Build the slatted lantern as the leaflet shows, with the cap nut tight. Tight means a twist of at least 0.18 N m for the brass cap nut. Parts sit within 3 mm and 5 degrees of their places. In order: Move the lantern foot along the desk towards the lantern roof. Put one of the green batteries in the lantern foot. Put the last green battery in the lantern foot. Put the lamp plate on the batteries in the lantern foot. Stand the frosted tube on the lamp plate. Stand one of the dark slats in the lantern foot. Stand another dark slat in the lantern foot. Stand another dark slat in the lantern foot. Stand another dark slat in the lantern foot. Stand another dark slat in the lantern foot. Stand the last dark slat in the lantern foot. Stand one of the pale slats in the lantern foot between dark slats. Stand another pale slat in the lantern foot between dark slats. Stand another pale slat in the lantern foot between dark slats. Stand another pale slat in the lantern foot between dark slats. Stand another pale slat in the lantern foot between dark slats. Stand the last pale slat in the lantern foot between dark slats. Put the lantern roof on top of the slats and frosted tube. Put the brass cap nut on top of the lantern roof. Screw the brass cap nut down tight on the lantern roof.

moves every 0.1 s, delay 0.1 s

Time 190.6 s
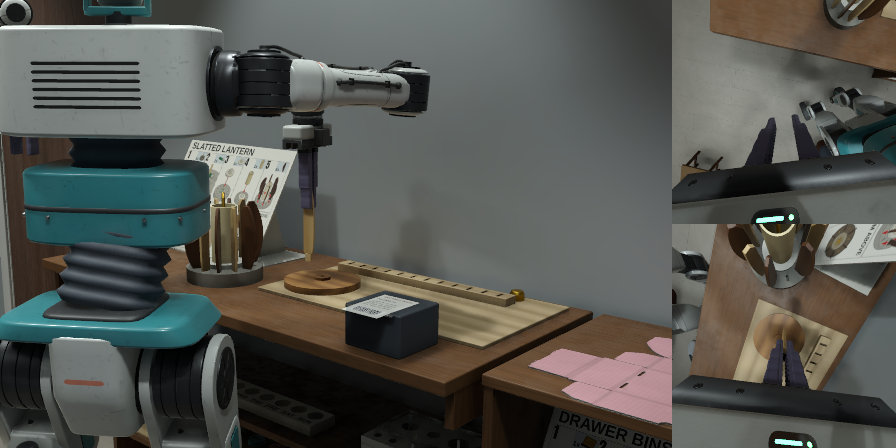C511 R481578693500600499543501590005e530514633 L346546664500600500592500460030e281500633

R444502524501476500500e460497534
R449504522501481500500
R462506517501488501500
R475507512501494501500
R488506505
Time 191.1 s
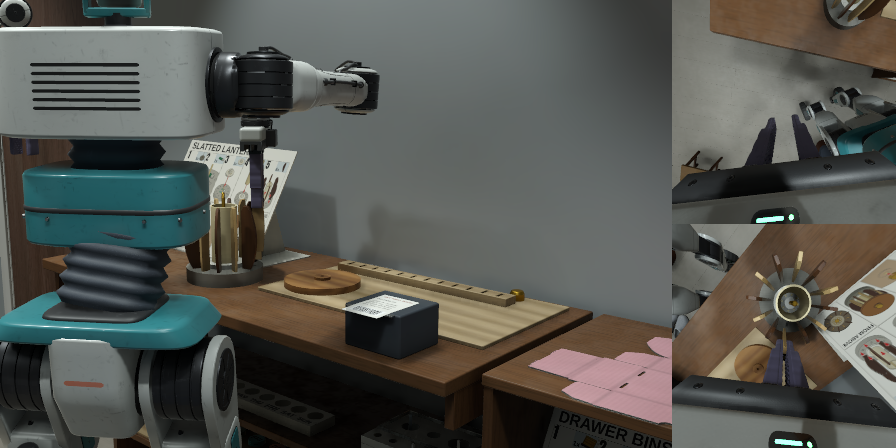C511 R455580705500600499508501600005e508514651 L346546664500600500592500460030e281500633

hold
hold
hold
R500501501
R500503501
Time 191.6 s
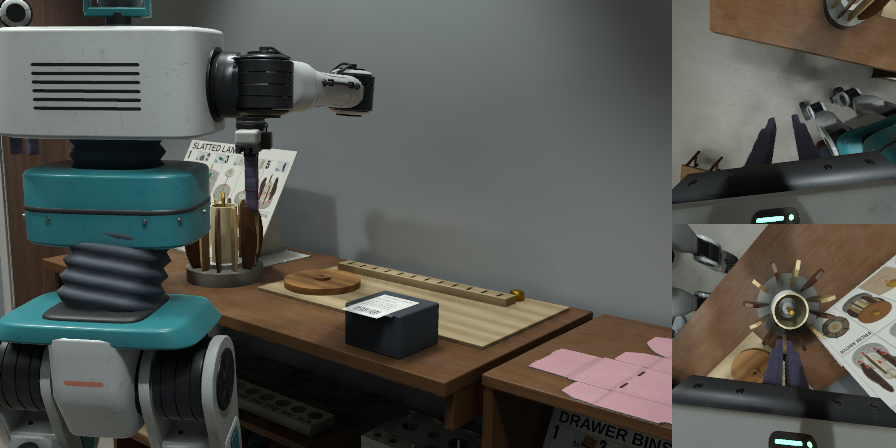C511 R453581705500600500507500600005e506515652 L346546664500600500592500460030e281500633

R500506500
R500508500
R500509500
R500510500
R500510500
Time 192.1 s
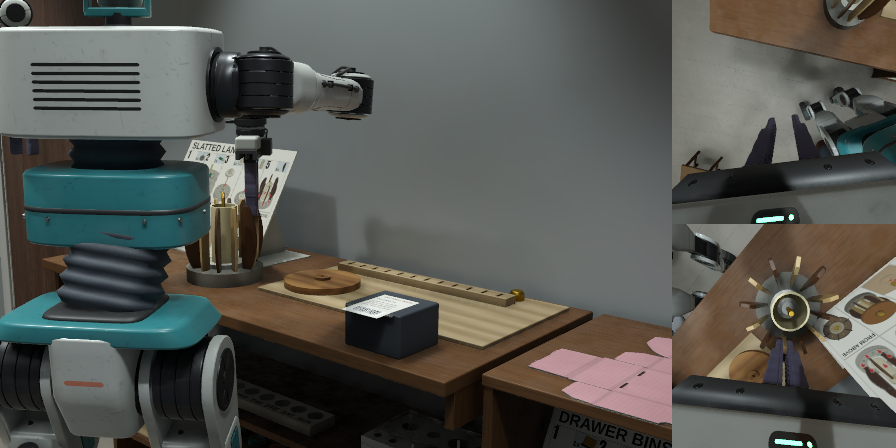C511 R453585706500600500507500600005e506517652 L346546664500600500592500460030e281500633

R500509500
hold
R500502500
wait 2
R500500499500500500510
R500500499500500500507
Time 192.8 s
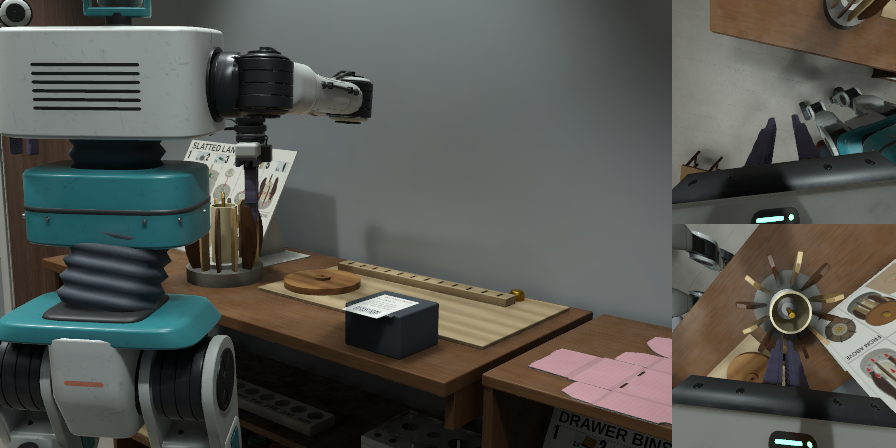C511 R453588706500600500507500600005e505519652 L346546664500600500592500460030e281500633

hold
hold
hold
hold
hold
